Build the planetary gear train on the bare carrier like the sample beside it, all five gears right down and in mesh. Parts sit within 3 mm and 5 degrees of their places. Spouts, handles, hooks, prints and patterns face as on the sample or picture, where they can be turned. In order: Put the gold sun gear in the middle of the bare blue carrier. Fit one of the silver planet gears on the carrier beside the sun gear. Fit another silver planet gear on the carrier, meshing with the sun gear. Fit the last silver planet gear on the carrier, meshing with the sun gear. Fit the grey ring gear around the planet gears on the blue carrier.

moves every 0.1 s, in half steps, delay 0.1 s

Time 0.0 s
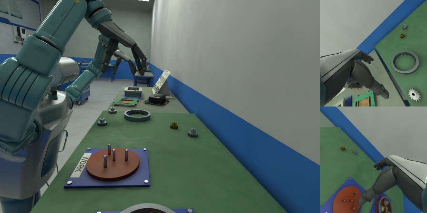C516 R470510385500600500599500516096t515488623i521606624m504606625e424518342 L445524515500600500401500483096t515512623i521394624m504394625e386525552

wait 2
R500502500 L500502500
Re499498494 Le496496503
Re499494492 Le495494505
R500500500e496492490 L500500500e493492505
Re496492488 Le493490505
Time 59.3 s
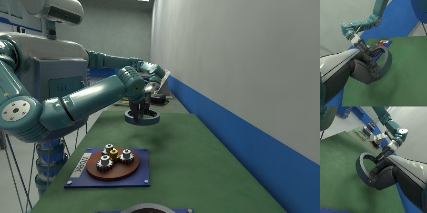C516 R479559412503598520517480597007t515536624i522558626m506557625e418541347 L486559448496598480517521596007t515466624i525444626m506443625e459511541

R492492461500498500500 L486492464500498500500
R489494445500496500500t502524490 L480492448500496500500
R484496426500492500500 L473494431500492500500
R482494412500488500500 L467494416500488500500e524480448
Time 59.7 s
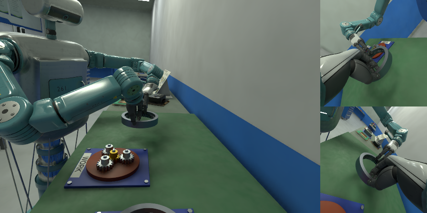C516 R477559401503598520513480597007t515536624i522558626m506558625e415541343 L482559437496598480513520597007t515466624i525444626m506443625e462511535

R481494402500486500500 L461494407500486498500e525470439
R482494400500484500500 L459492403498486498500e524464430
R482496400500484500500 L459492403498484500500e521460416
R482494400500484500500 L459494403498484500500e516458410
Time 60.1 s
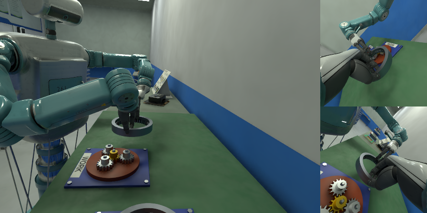C516 R474560381500598520502480598007t515536624i522558626m506558625e410538336 L475559417499598480503520598007t515466624i525444626m506443625e467504520

R482496400500484500500 L459494403500484500500
R483494401500484500500 L461492403500486500500
R479496406500488500500 L461494407498488498500
R481498414498490500500e493470483 L467498416498490498500
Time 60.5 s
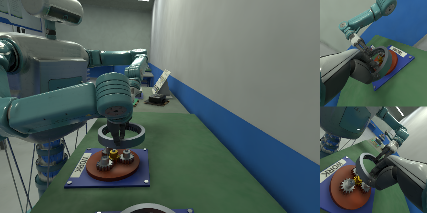C516 R470560360498598521492479597007t515536624i522558626m506558625e409534332 L467560397501598480492520598007t515466624i525444626m506443625e469500500

R487516441e494478487 L477514443
R493530469e493492493 L487530470498498500500i495515493m500511494
R496532490e496506499 L495532491
R500522498e498506500 L498522500
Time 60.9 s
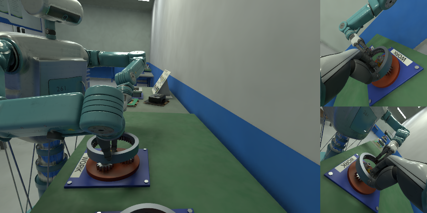C516 R468566352497598521489479597007t515536624i522558626m506558625e407532331 L464566388501598480489520597007t515466624i524444626m506443625e468505491

R498512500e500504502 L498512502
R498506500e500502502 L498506502
Re500500502
R500498502 L496498503
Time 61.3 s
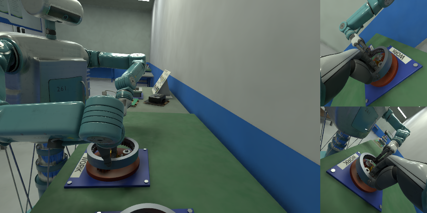C516 R468569352497598520489480597007t515536624i522558626m506558625e407533331 L464569388501598480490520597007t514465624i523444626m506443625e468507491

R500496500
hold
hold
hold
R498498502500500500500 L498496502
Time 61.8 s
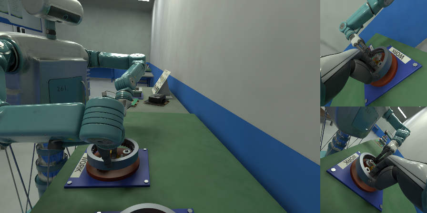C516 R468569352497598520489480597007t515536624i522558626m506558625e407533331 L464569388501598480490520597007t515465624i523444626m506443625e468507491

R498500502 L499500504
R498502502 L498502502500500498500
R500502502500500500500 L496500503
R500504500 L496500503
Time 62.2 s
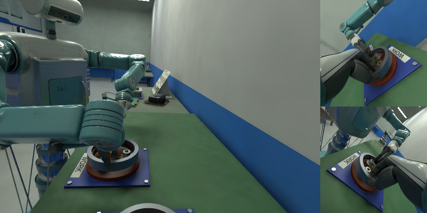C516 R468571352498598521489479597007t515536624i522558626m506558625e407534331 L464571388502598480489520597007t515465624i523444626m506443625e468508491

R498504500t502523491i499487495m500487493 L498502502500500500500
R498504500 L498504502
R500504500 L498504502
L498500502
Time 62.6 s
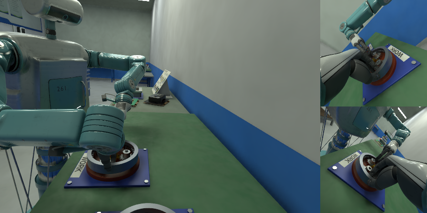C516 R468573352498598521489479597007t515536624i523558626m507557625e407534332 L464573388502598480489520597007t514465624i523444626m506443625e468510491

hold
hold
R498498500 L496498503
R498504500 L498504502
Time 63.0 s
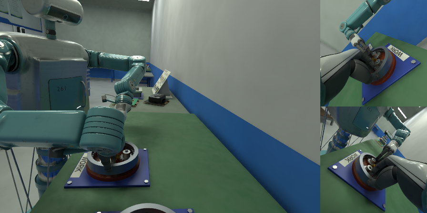C516 R468574352498598521489479597007t515536624i523558626m507557625e407534332 L464573388502598480489520597007t514465624i523444626m506443625e468510491

R500506502 L498506502t504477491m499510495
R500504502 L496504503
R498500500500498500500 L496500503
R498500500
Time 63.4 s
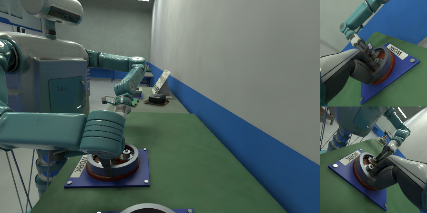C516 R468575352498598521488479597007t515536624i524558626m507557625e408535332 L464575388502598480489520597007t515465624i523444626m506443625e468511491

hold
hold
R500506502t500512496i499493498m499493497 L498504502t502488496i499508497m500505497
Rt500499500i500499500m500499500 Lt500499500i500501500m500501500
R498504500i500501500m500501500 Lt500501500i500499500m500499500
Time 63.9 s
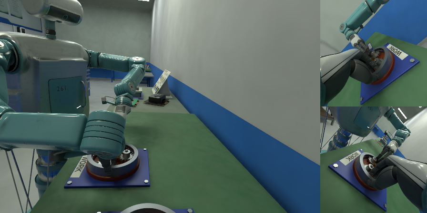C516 R468575352498598521488479597008t515535624i524558626m507558626e408535333 L464575388502598480489521597008t515466624i524443626m506442625e468512491

Rt500499500i500502500m500502500 Lt500502500i499499500m500499500
Rt500499500i500502500m500502500 Lt500502500i499498500m500498500
Rt500497500i500503500m500503500 L500504500t500503500i500498500m500497500
Rt500495500i500505500m500505500 Lt500504500i500494499m500494499
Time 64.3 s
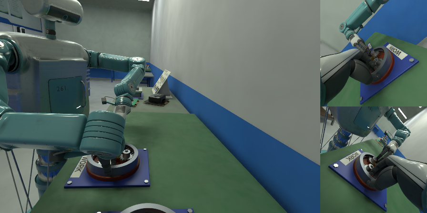C516 R468575352498598521488479597012t515533624i524561626m507560626e408535332 L464575388502598480489520597013t514468624i523441626m506440626e468512491

Rt500496500i500505499m500505500 Lt500502500i501493499m500496499
Rt500498500i500505499m500503500 Li501493499
R500502502 Lt501500500i501498500
R500494502m500499500 L500492500
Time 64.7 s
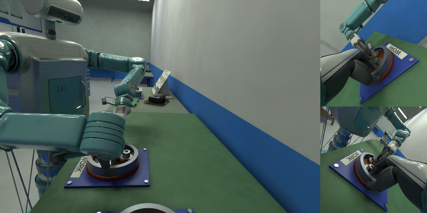C516 R468576352497598521488479597020t515529624i523564624m507565626e408535333 L464575389502598480489520597020t514470624i524435625m506436625e468512491

R500482502 L500480500i500500501
R502464500t500494500i500508501m500506500 L500464502t500507500i500494500m500493500
R501448496t500489500i500510501m500511500 L499448504t500511500i500490500m500489500e503462508
R502436486e504468487 L498438514e501450518
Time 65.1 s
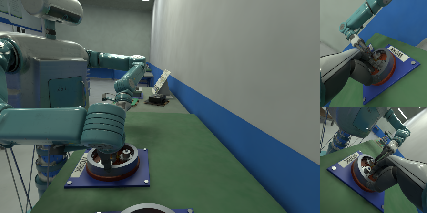C516 R468569352498598521488479597030t515525624i524571625m507569626e408533332 L464568389502598480489520597030t515475624i524431625m506431625e468507492

R503434469i500504500e509456491 L496434529e503450534
R505438455e515446494 L495438545e501454548
R508448444e525444502 L493448558e499462559
R508458446 L494460554e498472555
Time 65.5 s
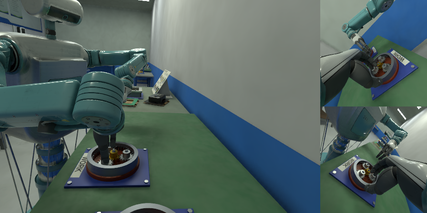C516 R469556343498598521488479597041t515519624i524575625m507575626e411522330 L463555398502598480489521597041t515481624i524425625m506425625e469497501

R504472463 L496472539e497478543
R503486477498500500500 L497486523
L499494508
R502500498
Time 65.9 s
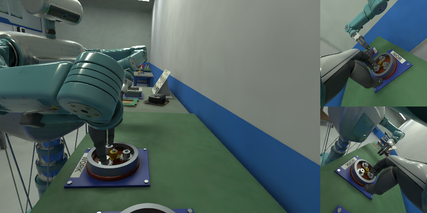C516 R470552337497598521488479597041t515519624i524575625m507575626e415516333 L462552403502598480489520597041t515481624i524425625m506425625e468495507

hold
hold
L498500500
hold
hold
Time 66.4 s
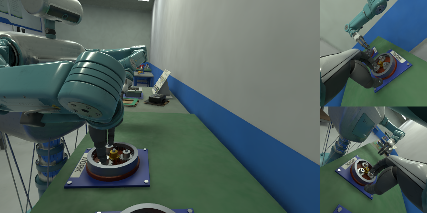C516 R470552337497598520488480597041t515519624i524575625m507575626e415516333 L462551403502598480489520597041t515481624i524425625m506425625e468495507

hold
hold
hold
hold
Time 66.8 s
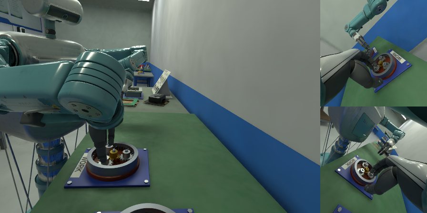C516 R470552337497598520488480597041t515519624i524575625m507575626e415516333 L462552403502598480489520597041t515481624i524425625m506425625e468495507

hold
hold
hold
hold
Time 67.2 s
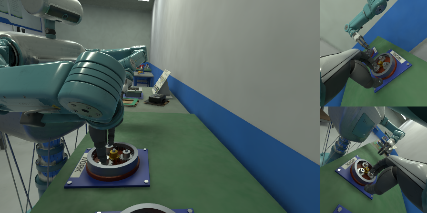C516 R470552337497598520488480597041t515519624i524575625m507575626e415516333 L462552403502598480489520597041t515481624i524425625m506425625e468495507

done
